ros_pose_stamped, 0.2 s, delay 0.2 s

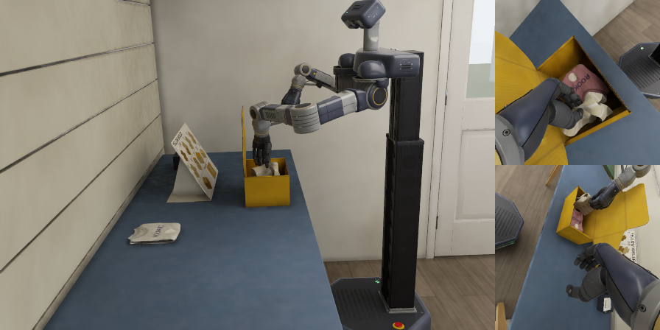R 330 -343 273, 17 -26 -95, 38 91 -18, 45, tips 15 17 124, 21 76 126, 4 77 125, -13 77 121, -27 79 109. L 461 69 161, -2 33 -94, 0 94 33, 0, tips 15 -43 121, 21 -58 124, 4 -58 124, -13 -55 122, -28 -57 109. Base. Camera 497 1956 728, 2 -96 -29, -100 -1 -4
right_pose: {position: {x: 0.3305, y: -0.3425, z: 0.2730}, orientation: {x: 0.183, y: 0.970, z: -0.112, w: 0.111}}
right_gripper: {position: 0.0449}
right_thumb: {thumb_x: 0.0152, thumb_y: 0.0167, thumb_z: 0.1242}
right_index: {index_x: 0.0213, index_y: 0.0764, index_z: 0.1255}
right_middle: {middle_x: 0.0037, middle_y: 0.0768, middle_z: 0.1251}
right_ring: {ring_x: -0.0127, ring_y: 0.0774, ring_z: 0.1214}
right_little: {little_x: -0.0274, little_y: 0.0792, little_z: 0.1090}
left_pose: {position: {x: 0.4613, y: 0.0688, z: 0.1608}, orientation: {x: 0.000, y: -0.986, z: -0.169, w: 0.010}}
left_gripper: {position: 0.0002}
left_thumb: {thumb_x: 0.0153, thumb_y: -0.0425, thumb_z: 0.1214}
left_index: {index_x: 0.0208, index_y: -0.0578, index_z: 0.1244}
left_middle: {middle_x: 0.0043, middle_y: -0.0577, middle_z: 0.1238}
left_ring: {ring_x: -0.0127, ring_y: -0.0552, ring_z: 0.1218}
left_little: {little_x: -0.0277, little_y: -0.0569, little_z: 0.1092}
base: {forward: 0.0000, left: 0.0000, turn_left: 0.000}

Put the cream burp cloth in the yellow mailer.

right_pose: {position: {x: 0.3308, y: -0.3434, z: 0.2726}, orientation: {x: 0.183, y: 0.970, z: -0.112, w: 0.111}}
right_thumb: {thumb_x: 0.0154, thumb_y: 0.0172, thumb_z: 0.1242}
right_middle: {middle_x: 0.0037, middle_y: 0.0769, middle_z: 0.1250}
right_ring: {ring_x: -0.0127, ring_y: 0.0769, ring_z: 0.1214}
right_little: {little_x: -0.0274, little_y: 0.0794, little_z: 0.1090}
left_pose: {position: {x: 0.4614, y: 0.0445, z: 0.1493}, orientation: {x: -0.002, y: -0.977, z: -0.211, w: 0.000}}
left_gripper: {position: 0.0000}
left_thumb: {thumb_x: 0.0164, thumb_y: -0.0508, thumb_z: 0.1184}
left_index: {index_x: 0.0206, index_y: -0.0513, index_z: 0.1223}
left_middle: {middle_x: 0.0044, middle_y: -0.0559, middle_z: 0.1230}
left_ring: {ring_x: -0.0127, ring_y: -0.0550, ring_z: 0.1218}
